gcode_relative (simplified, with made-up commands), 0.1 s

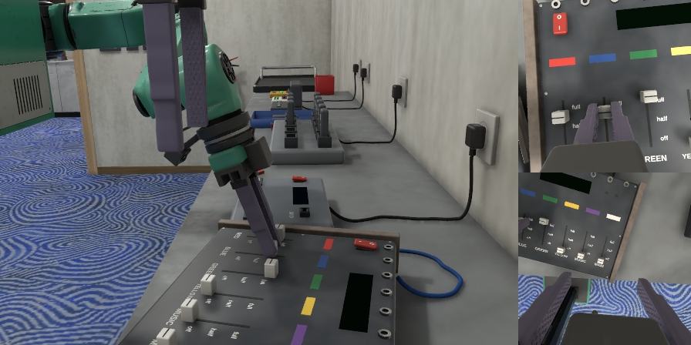R 450 -284 1138, 0 0 -100, 0 -100 0, 80. L 499 -72 940, 34 -6 -94, -18 -98 0, 15. Camera 544 -659 1206, -9 96 -28, 100 9 -3

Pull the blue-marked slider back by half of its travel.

T2 G91 G1 X-4.6 Y0.5 Z0.0 A0.0 B0.0 C0.0 S0.0
